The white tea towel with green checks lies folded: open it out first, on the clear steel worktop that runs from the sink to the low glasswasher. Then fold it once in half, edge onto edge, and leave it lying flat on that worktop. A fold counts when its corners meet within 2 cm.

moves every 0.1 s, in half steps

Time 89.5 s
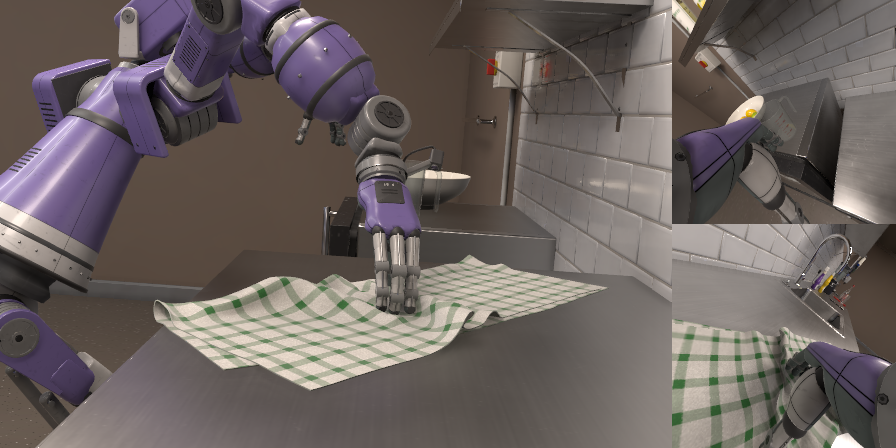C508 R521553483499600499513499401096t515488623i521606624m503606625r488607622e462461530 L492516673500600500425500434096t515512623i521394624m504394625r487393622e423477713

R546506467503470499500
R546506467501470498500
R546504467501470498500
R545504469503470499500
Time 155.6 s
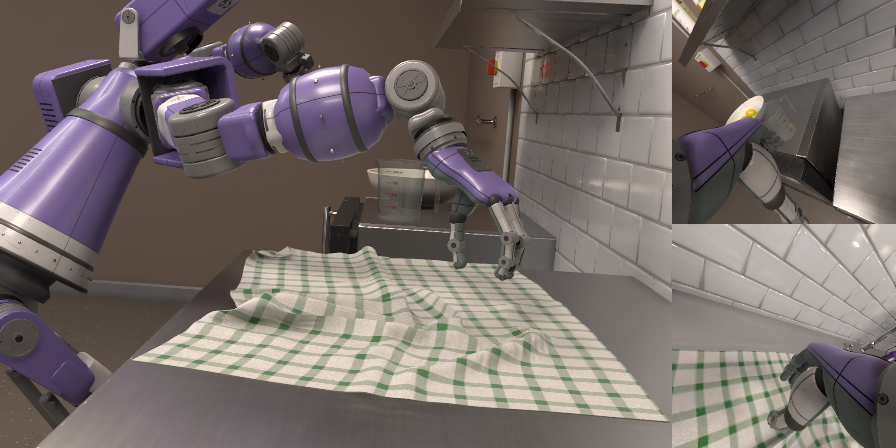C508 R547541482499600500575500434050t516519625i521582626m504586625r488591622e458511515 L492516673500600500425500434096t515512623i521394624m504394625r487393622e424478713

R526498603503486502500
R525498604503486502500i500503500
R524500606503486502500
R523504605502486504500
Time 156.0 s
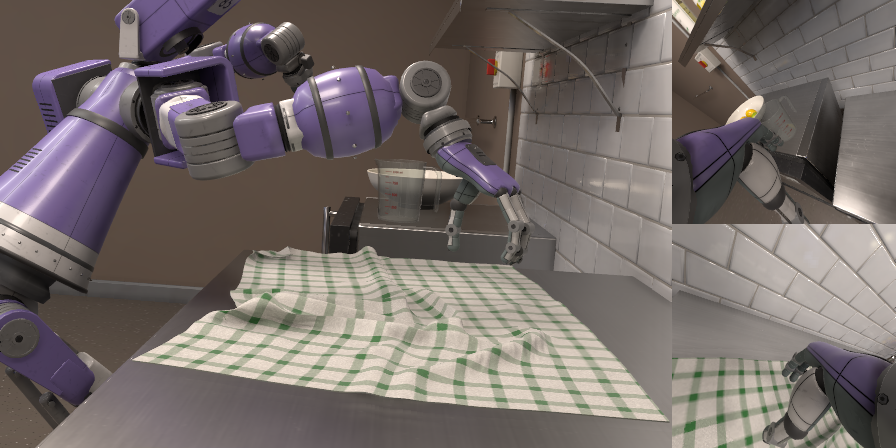C508 R552541505498600501582502442073t515503624i521591625m504591625r488591622e460511516 L492516673500600500425500434096t515512623i521394624m504394625r487393622e424478713

R522506607502486504500e525488508
R520510606503486502500
R518510602503486502500
R519510603503486502500
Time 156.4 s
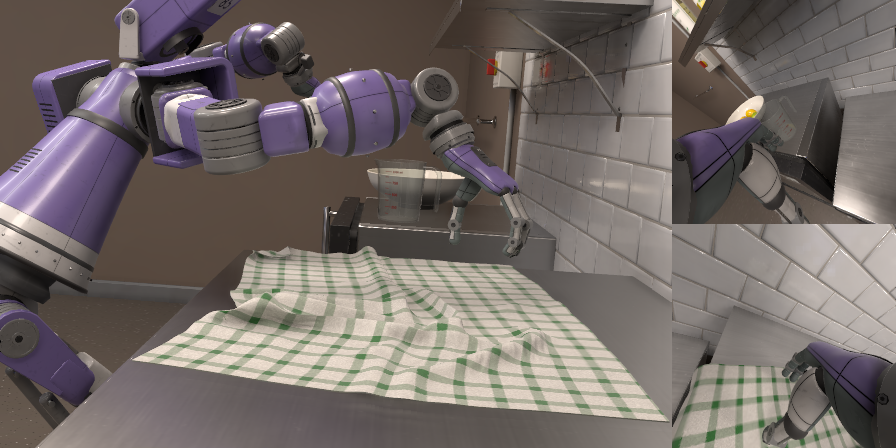C508 R556543528495600502587505451073t515503624i521591625m504591625r488591622e466510519 L492516673500600500425500434096t515512623i521394624m504394625r487393622e424478713

R517510592503488502500
R509506555502492501500
R502500515
hold
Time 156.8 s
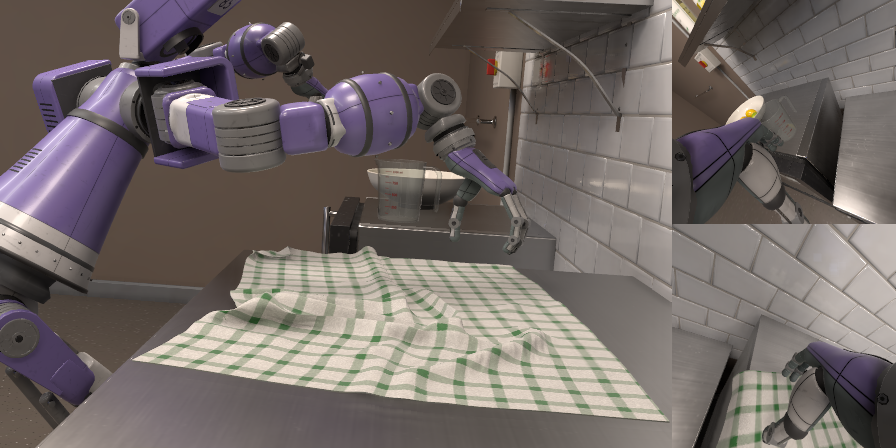C508 R559544541494600502590506456073t515503624i521591625m504591625r488591622e471509521 L492516673500600500425500434096t515512623i521394624m504394625r487393622e424478713

hold
R501504498
R501520498
R498534499
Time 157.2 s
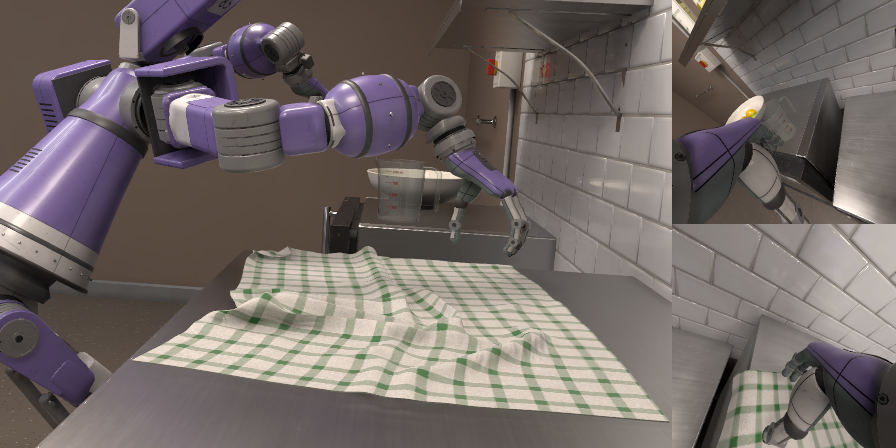C508 R559545540495600503590506457073t515503624i521591625m504591625r488591622e470509521 L492516673500600500425500434096t515512623i521394624m504394625r487393622e424478713

R500538500
R500534500
R498520499
R500508500
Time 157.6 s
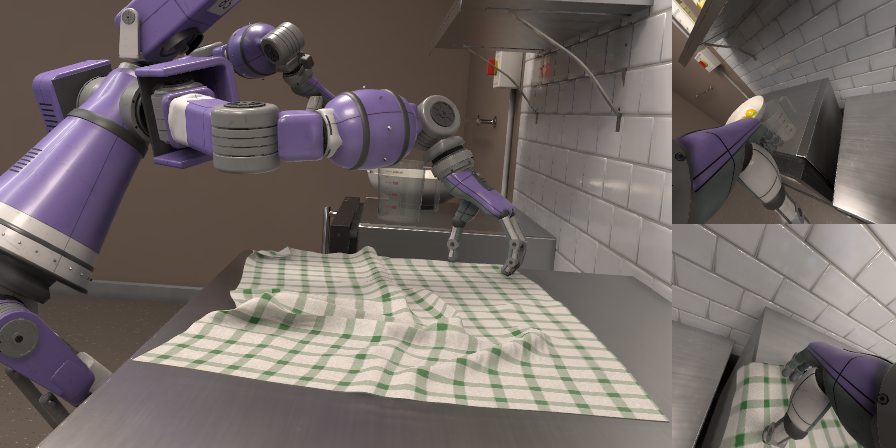C508 R559552540495600503590506457073t515503624i521591625m504591625r488591622e469510520 L492516673500600500425500434096t515512623i521394624m504394625r487393622e424478713

R500506500
hold
hold
R504504498m500500501
R518504497501500503500
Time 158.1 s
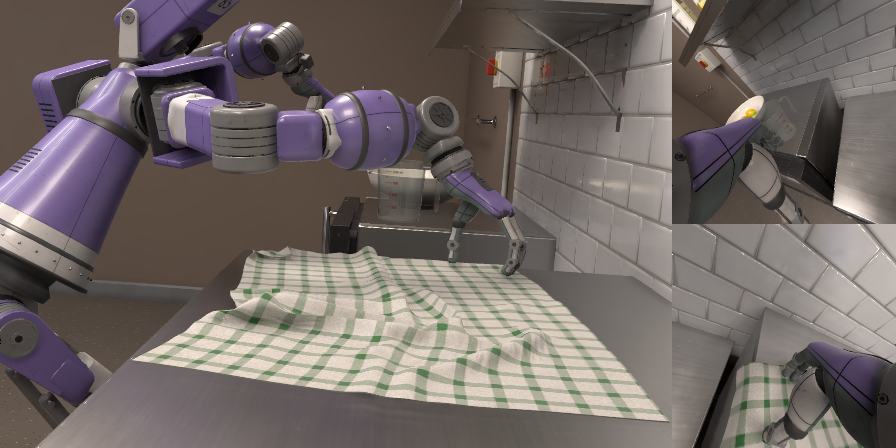C508 R559552540495600502590505456073t515503624i521591625m504591625r488591622e469510520 L492516673500600500425500434096t515512623i521394624m504394625r487393622e424478713

R533504496
R540506496501500503500
R538506495502500504500m501503501
R537506497
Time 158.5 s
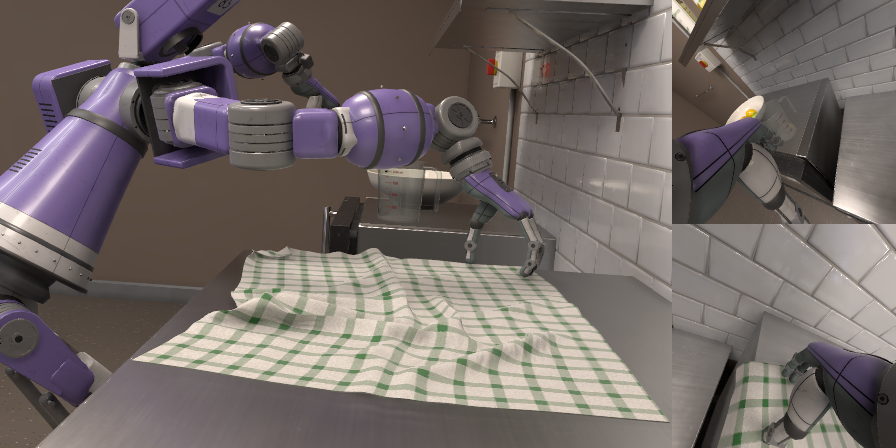C508 R566552540494600503590507456072t515503624i521590625m504589625r488591622e476509524 L492516673500600500425500434096t515512623i521394624m504394625r487393622e424478713

R534508497m501504501
R521508496
Rm500505500
hold
